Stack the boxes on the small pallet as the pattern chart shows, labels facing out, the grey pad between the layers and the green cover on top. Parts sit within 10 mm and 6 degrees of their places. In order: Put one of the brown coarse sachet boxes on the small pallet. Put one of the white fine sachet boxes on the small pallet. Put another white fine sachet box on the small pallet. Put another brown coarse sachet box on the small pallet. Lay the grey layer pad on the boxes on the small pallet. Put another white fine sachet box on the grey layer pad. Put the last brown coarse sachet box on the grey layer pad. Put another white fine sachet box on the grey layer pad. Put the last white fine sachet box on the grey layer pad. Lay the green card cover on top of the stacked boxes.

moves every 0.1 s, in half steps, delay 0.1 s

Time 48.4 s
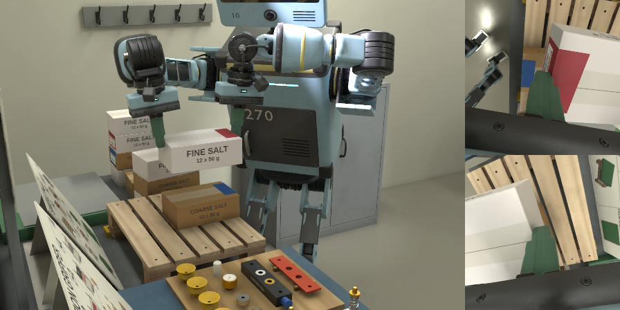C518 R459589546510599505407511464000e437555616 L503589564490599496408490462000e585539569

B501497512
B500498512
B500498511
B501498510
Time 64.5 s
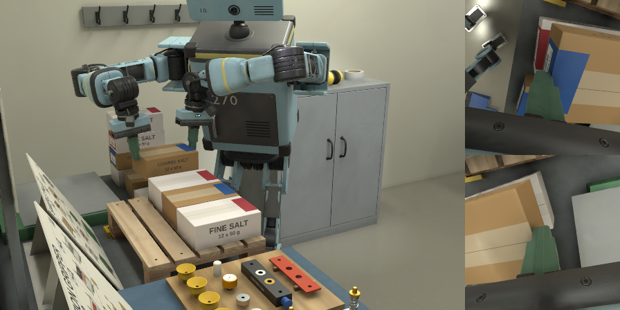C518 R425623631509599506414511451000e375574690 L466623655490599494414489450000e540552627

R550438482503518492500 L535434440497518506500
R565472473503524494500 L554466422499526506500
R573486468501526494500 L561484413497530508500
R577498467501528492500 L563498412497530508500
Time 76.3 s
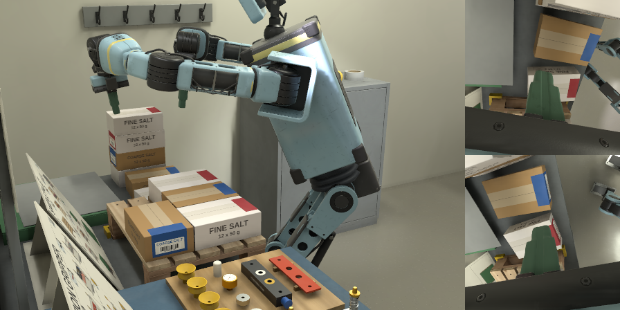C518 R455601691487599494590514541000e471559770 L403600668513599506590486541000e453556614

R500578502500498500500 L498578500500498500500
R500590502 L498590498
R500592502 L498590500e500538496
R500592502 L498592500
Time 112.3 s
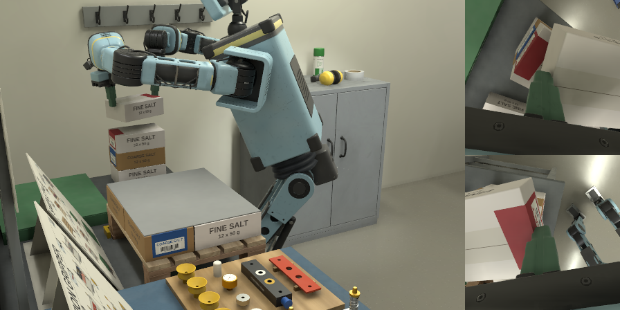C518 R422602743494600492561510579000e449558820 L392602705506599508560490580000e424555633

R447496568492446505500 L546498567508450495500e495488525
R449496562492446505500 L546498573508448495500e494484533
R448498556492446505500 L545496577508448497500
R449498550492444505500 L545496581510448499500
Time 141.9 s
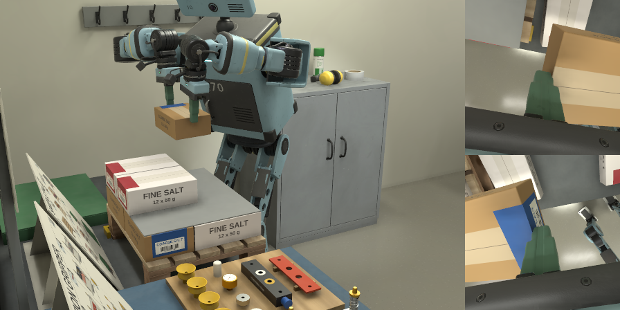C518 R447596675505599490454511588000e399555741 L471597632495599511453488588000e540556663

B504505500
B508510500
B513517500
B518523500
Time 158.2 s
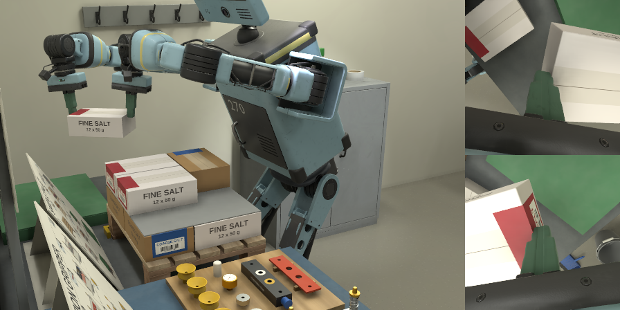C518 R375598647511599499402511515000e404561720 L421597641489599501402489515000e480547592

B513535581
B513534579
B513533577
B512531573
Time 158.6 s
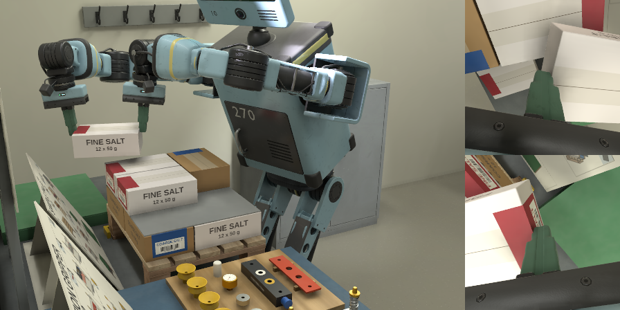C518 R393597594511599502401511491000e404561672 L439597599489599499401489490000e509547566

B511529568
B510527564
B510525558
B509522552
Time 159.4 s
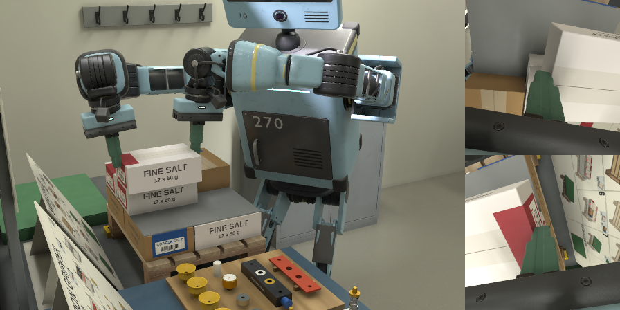C518 R437597533510599505410511459000e424561607 L480597553490599495410489458000e559547544

B502505514
B501502506
hold
hold
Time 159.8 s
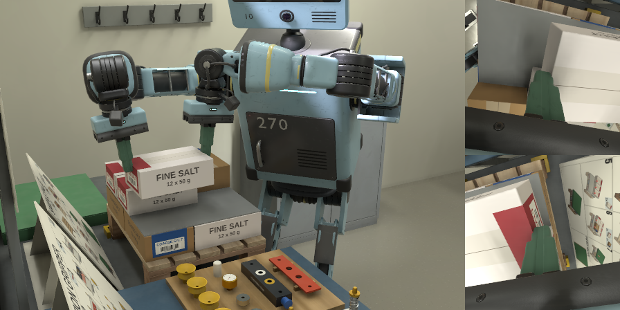C518 R443597528510599505411511456000e428561599 L484596549490599495411489455000e566547542

hold
hold
R528498497501500494500 L500498480497502506500
R535506488501502494500 L509506471497504506500
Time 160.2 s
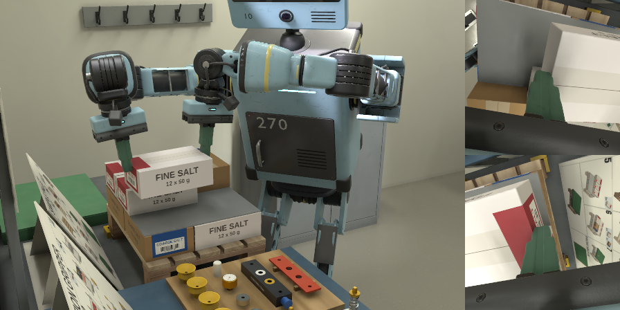C518 R443597527510599505411511456000e428561599 L485597549490599495411489456000e566547542

R533532490503502494500 L507530473
R524558497 L498556482
R519572504 L491568489497500506500
R515568506501498494500 L487566493
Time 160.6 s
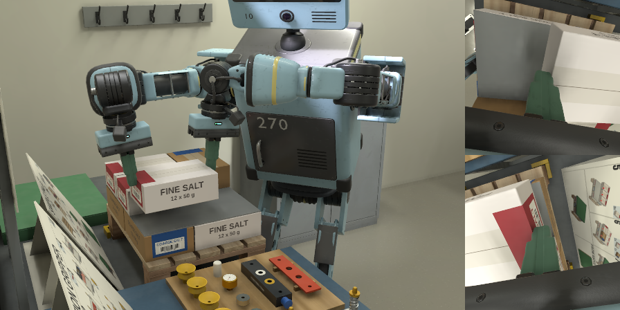C518 R446607525510599505410511458000e429565597 L488606545490599495410489457000e569551539

R515552510 L486550500e494520499
R514536515 L484534504
R513520513 L484516502
R515512510 L485508496
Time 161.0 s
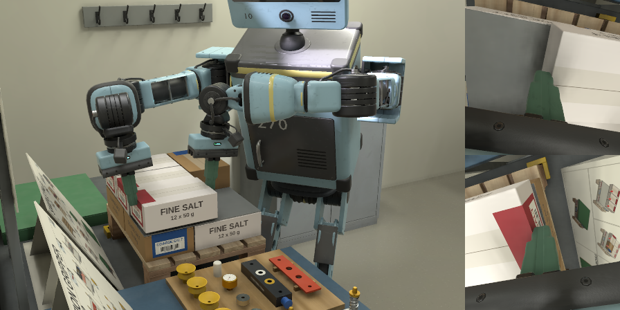C518 R445618526510599504410511458000e427572599 L487617547491599495410489457000e569557539

R517504506 L487500493
R519500504
hold
hold
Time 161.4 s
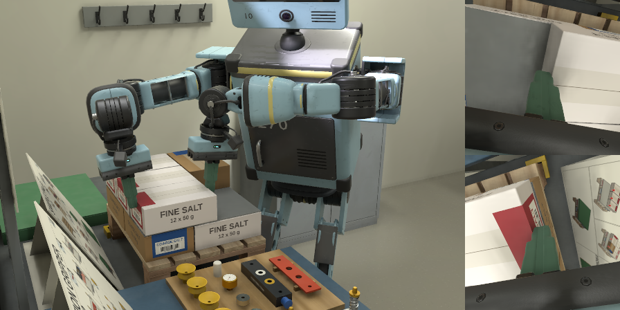C518 R445619527510599505410511458000e427573600 L487618547490599495410489457000e568558539

R510500503 L493496495
R502500500501500494500 L500494498497502506500
R494498497 L508492501
R487490495 L515486504
R487466495 L513466505
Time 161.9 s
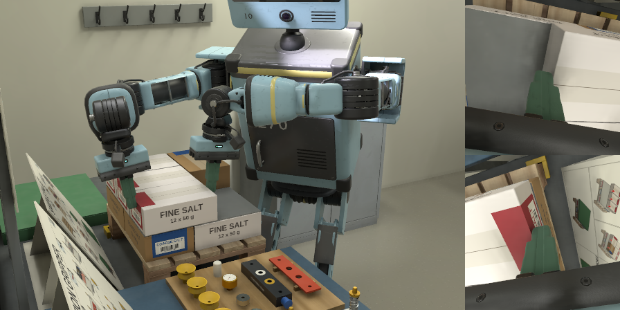C518 R444619526512599505410513458000e427573599 L488618547488599495410487458000e570558538

R494442499502498500500e506464495 L507444507
R504432504502492500500 L509436523500492500500
R517440510500484500500 L515444545500482500500
R530474519500476500500 L518476566500474500500e499470508
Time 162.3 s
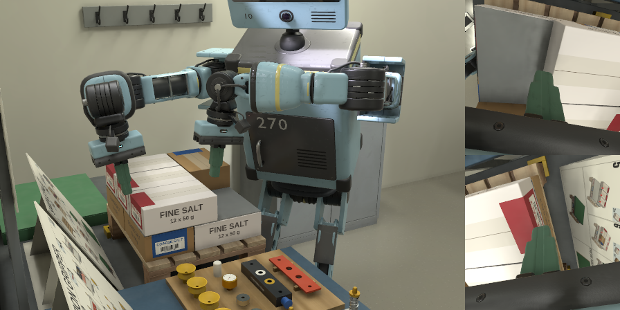C518 R443608526513599506411514456000e428567598 L490608550488599494411486456000e572553538

R537506522500470500500 L519506576500470500500e491480509
R532516519500474500500 L513518563500476500500e485488510
R521512512500482500500 L507512542500484500500e485498508
R511502505 L502504522500492500500e491498505
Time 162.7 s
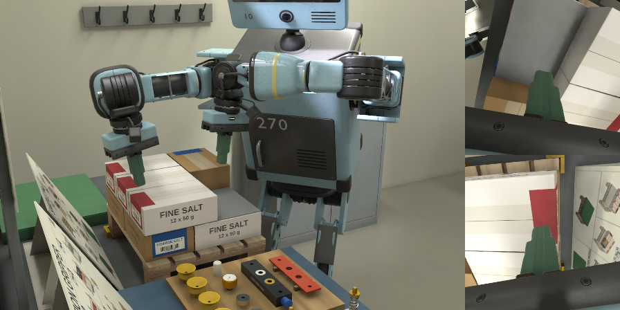C518 R450607530511599508422514440000e427567599 L494606564489599491421486440000e571548540

hold
R500504502
R500498500500500500500
R500500500
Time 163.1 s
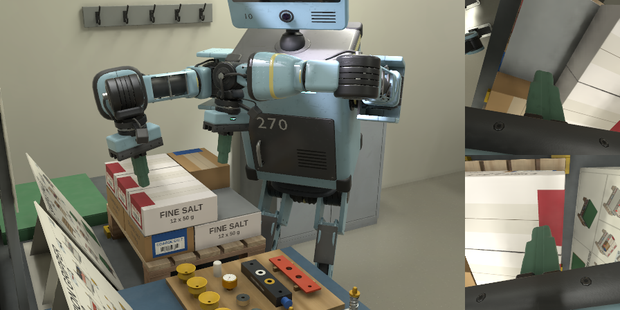C518 R451607530511599509424514437000e427567599 L494607567489599491424486437000e570548540

hold
B498498499
B493495498
B485490497
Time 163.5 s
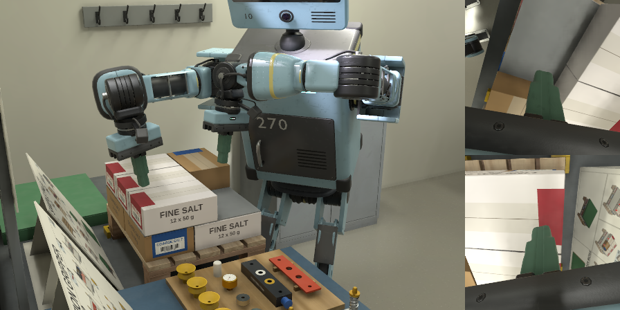C518 R451607531511599509424514437000e427567600 L494607568489599491424486437000e570548540

B477484496
B470479495
B464474493
B458471492
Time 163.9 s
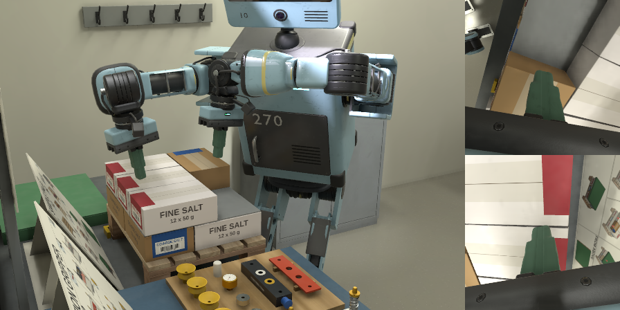C518 R446607545511599509423514438000e424567612 L490607581489599491423486438000e566548551

L500500502 B454468491
B451466491
B449465490
B449465490
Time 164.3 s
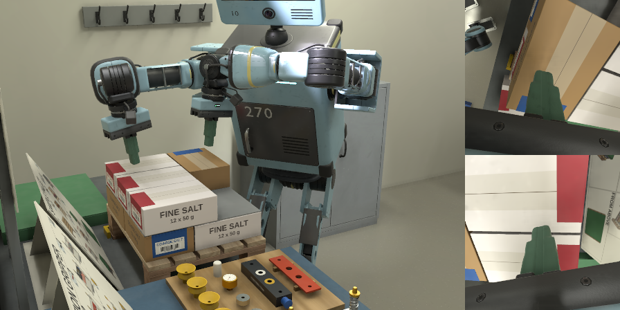C518 R437607572511599508421514440000e417567638 L482607607489599491421486440000e557548574

B449465490
B451466491
B455468491
B459472492
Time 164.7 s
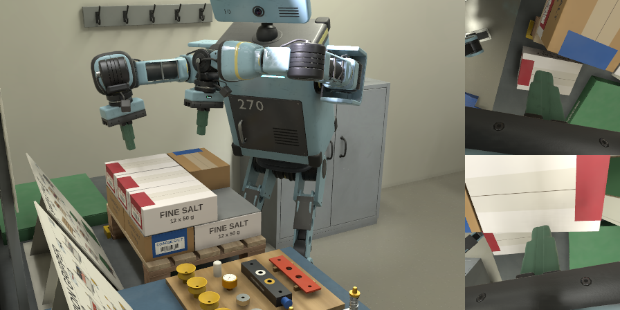C518 R429607602512599508419514442000e410567669 L474607636489599491419486443000e549548600

B464476493
B471480495
B478484496
B485489497
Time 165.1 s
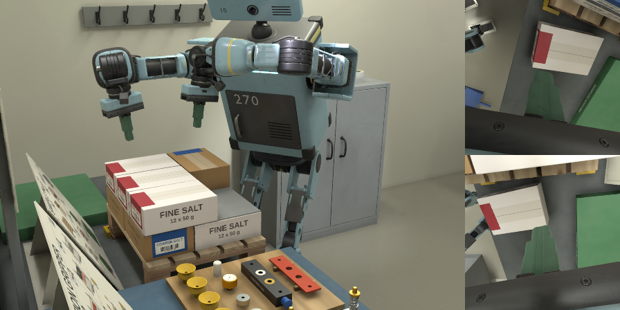C518 R424607622512599508418514444000e406567690 L470607655488599492418486444000e543548619

B493495498
hold
hold
R500520498 L502520498 B500500500
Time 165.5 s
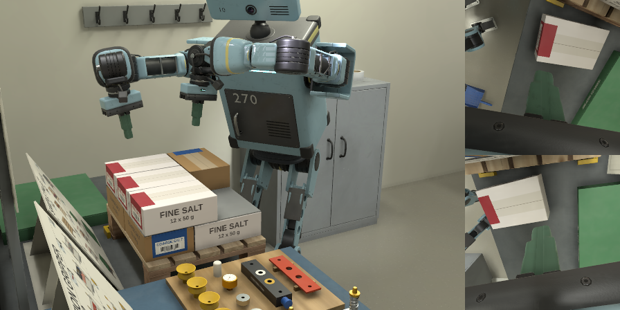C518 R422607625512599508418514444000e405567696 L469607658488599492418486445000e542548624

R498540502 L500540502
R498566504500502500500 L500566502500502500500
R500582502 L500582498
R500596502500502500500 L502594496
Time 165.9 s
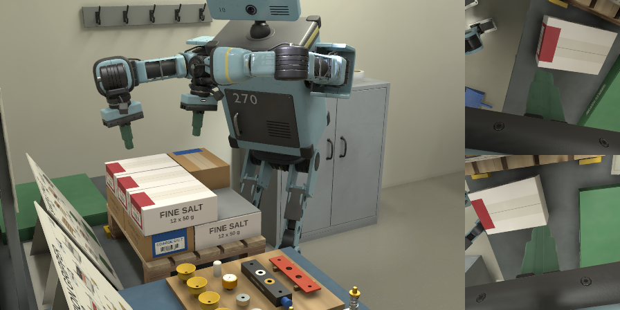C518 R422620626512599508418514445000e404574697 L469620658488599492417486445000e541555622

R498596502 L502594498500502500500e494546497
R498594502500502500500 L502594500e494546499
R500586502 L502588500500502500500e494548501
R500570502500502502500 L502570498e496540500
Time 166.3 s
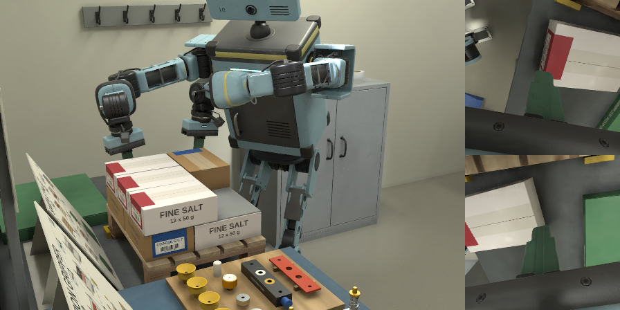C518 R422638626512599508417514446000e405582698 L470638658489599492417486446000e539563622

R500546500 L500546498e498526500
R500522500 L500522500e500512500
R500506500 L500506500
hold
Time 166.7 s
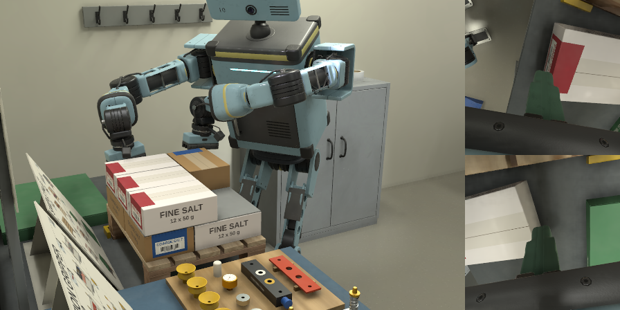C518 R422647627511599508417514447000e406587698 L470647657488599492417486447000e538569622

hold
R500522504 L498522500502502502500
R503544510500502498500 L496544500
R505556509e499520508 L494556499
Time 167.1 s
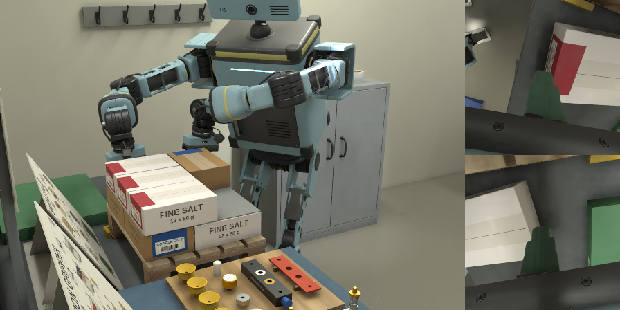C518 R423650627511599508417514447000e406587699 L470650657488599493416486447000e538571622

R509550509 L490550497
R515530510 L485532492
R519510512 L481510488e489502509
R519502512 L481502488
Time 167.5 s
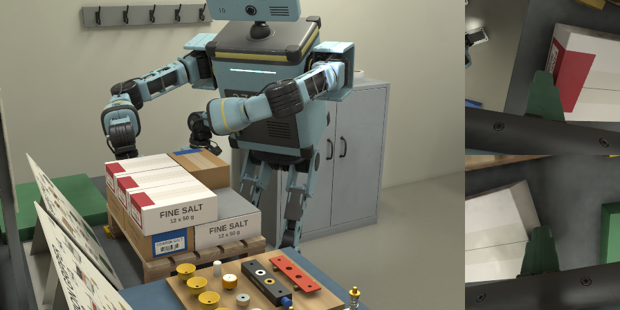C518 R425659630512599508416514447000e406592700 L467659656488599493416486447000e537578624

R517502512 L483500490
R519502510 L485500490
hold
L487500491
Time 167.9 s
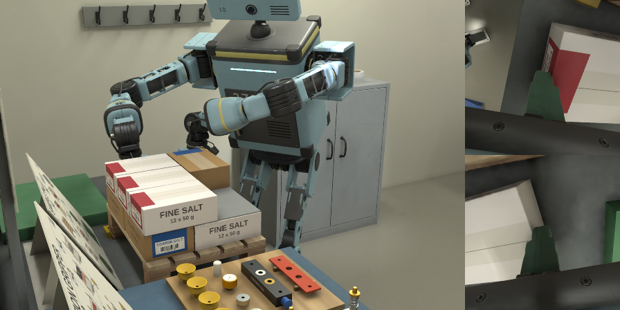C518 R426659630510599506416512448000e405591701 L466659655490599494416488447000e535577625

hold
R517498506 L487496491
R517478506 L487478491
R517452506 L487452491
R515418506 L489414489e507448491
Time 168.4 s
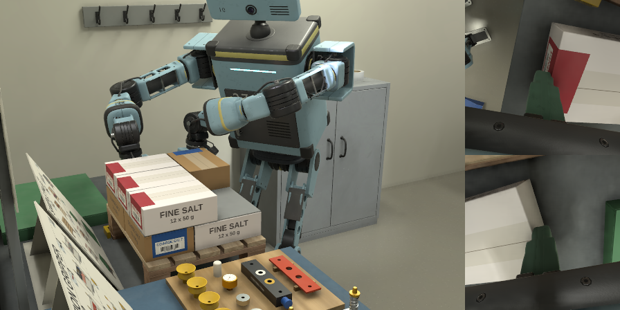C518 R426656630510599506416512448000e404589702 L465657656490599495416489447000e535575625

R517396508 L491388489e509432491
R517384508 L489376489497500506500e513428492
R517382506 L489376489e512432497
R517380506 L489374489e514432498
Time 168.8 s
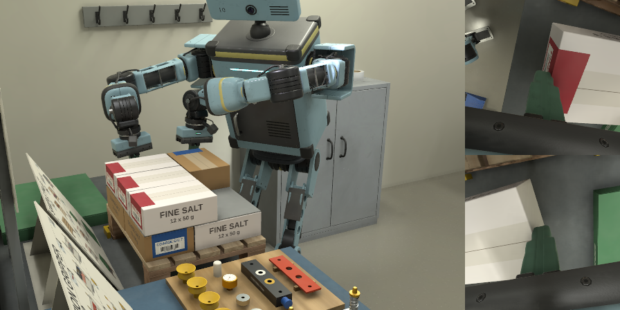C518 R426637631509599506415511448000e402582702 L466638656490599495416489448000e537565623

R517380506 L489374489e512434503
R517378506 L489374489e511436507
R517378506501500494500 L492376487497502506500e515440506
R523390504501508494500e509432491 L505386473497510506500e530448497
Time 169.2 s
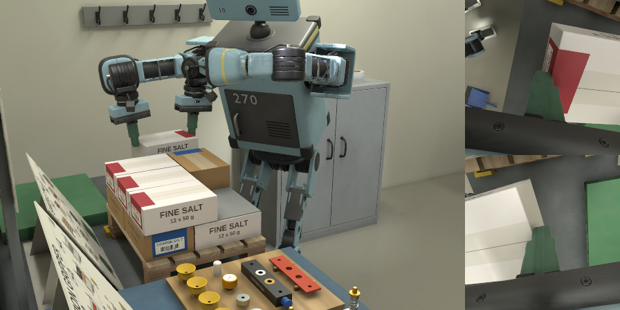C518 R426612630509599506415511448000e402570700 L466612655491599495415489448000e539551624

R532408498503518492500e513436490 L521404455497520506500e549460484
R547442493503532492500 L541442431499532508500e573488466
R559480489501544494500 L556478411499544508500e591516454
R567498486501550494500 L561496401499552508500e598528455
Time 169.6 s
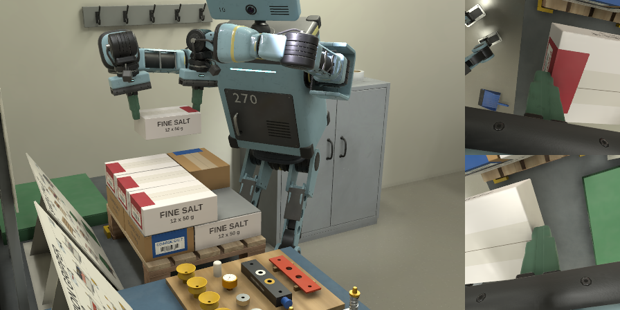C518 R429593629511599505408512462000e404558699 L472594648490599496408489461000e549544621

R571500488501550492500 L559498399499554508500e594530463
R577498489501550492500 L555498401499554508500e587530472
R583500489501552492500 L551500402499554506500e574532480
R591498486499554492500 L547498400499556506500e565526487
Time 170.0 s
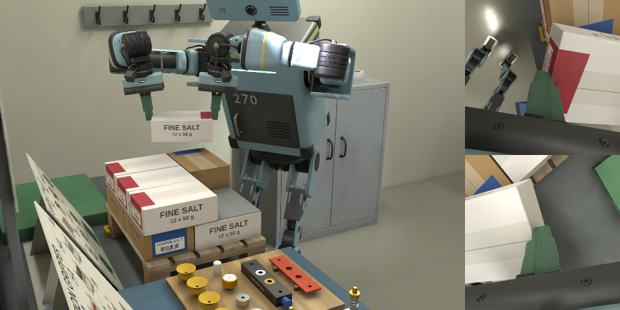C518 R440594626511599500401511500000e406558696 L488595627489599501401489499000e569550613

R595500483499556492500 L545500400501558508500e557520492
R601500483499556492500 L540500405501560508500
R604500480497556492500 L536500407501560508500
R608500478497554492500 L530500412501560508500
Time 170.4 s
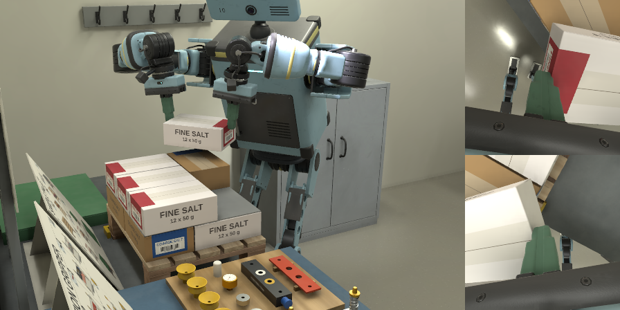C518 R456595624510599496409510541000e412557690 L500596604490599506409488540000e581555611

R610498474497554492500e554488458 L527502414501558506500
R613498469495556492500e565480454 L521502419501558506500
R609498468495554492500 L518500428503558506500
R591496472495544492500 L510498449503548506500
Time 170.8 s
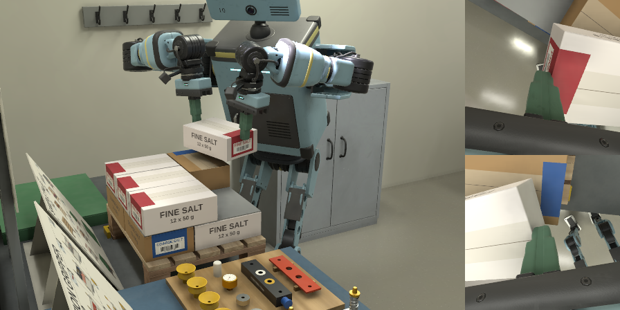C518 R479596619506599491438511578000e426553679 L510597581493599510437488577000e580558610

R566498477495530494500 L503500470502534504500
R538496484495516494500 L493496493502518504500
L491496507
hold
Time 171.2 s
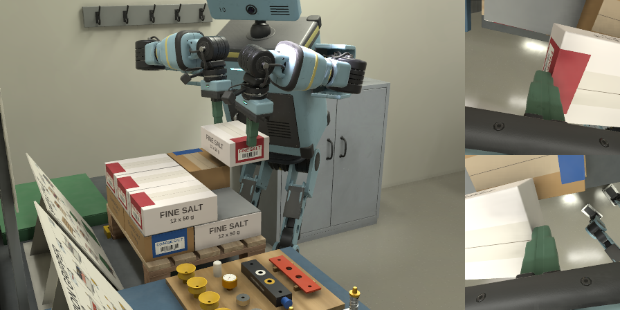C518 R489596616505599490454511588000e433553676 L513598573495599512453487587000e577558610

hold
hold
B507504500
B520510500
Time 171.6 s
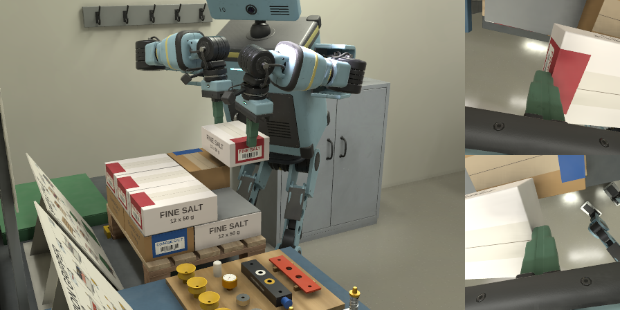C518 R489596616505599490454511588000e433553676 L513598573495599511453488587000e577558610

B534517500
B544522500
B549526500
B550526500
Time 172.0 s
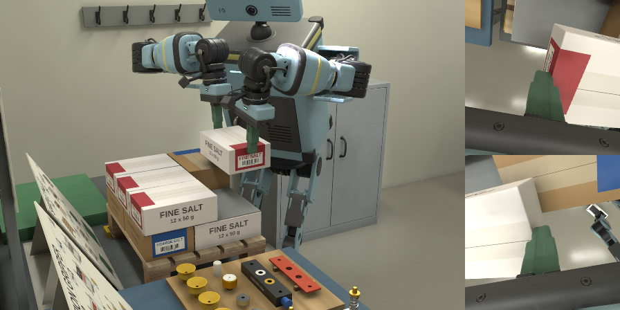C518 R489596598505599490454511588000e433553661 L513598555495599511453488587000e577558596

L490492517 B546524500
B537519500
B525513500
B512506500
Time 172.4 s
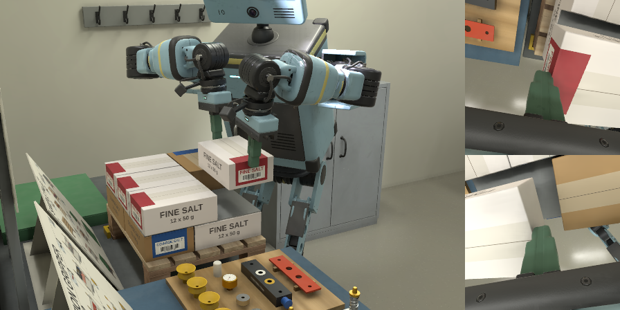C518 R490597577505599490454511588000e433553639 L514598533495599512453487587000e578558574

hold
hold
hold
hold
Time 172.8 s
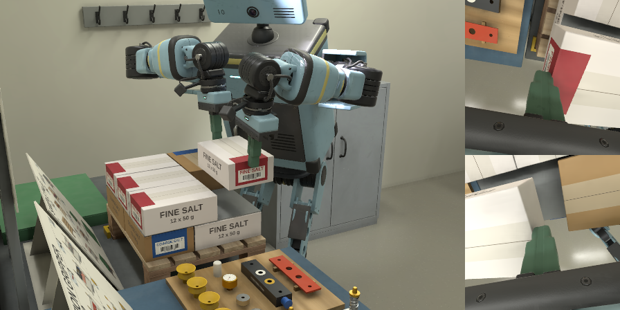C518 R490596577505599490454512588000e433553636 L513597533495599511453488587000e578558570

hold
hold
hold
hold
